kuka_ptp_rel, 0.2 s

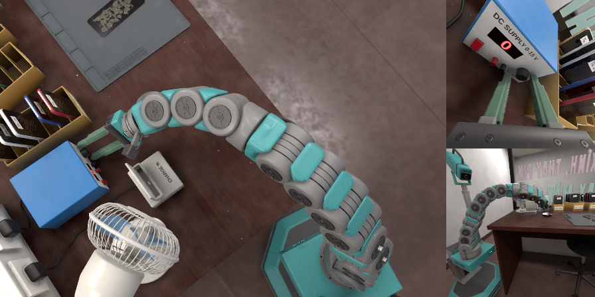R joints -30 11 4 15 51 19 54, 598 509 790, 12 86 -50, 68 30 67, 32. Torso joints 199. Camera 295 320 1694, 18 -10 -98, -44 -90 1

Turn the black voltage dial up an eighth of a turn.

PTP_REL {A1 0.03, A2 0.03, A3 -0.01, A4 -0.06, A5 0.02, A6 0.07, A7 0.25}
GRIP(19.0)
